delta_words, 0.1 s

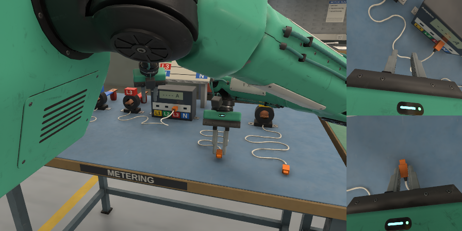R 138 392 702, -9 93 -37, -98 0 22, 17. L -93 297 941, -6 92 38, 98 -1 19, 30. Base. Camera 419, 0 37 93, 100 1 0

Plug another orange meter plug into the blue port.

R left 9 up 28 away 9 ccw 7 close 17 L left 50 down 2 near 18 ccw 21 tipleft 1 open 3 B500500500
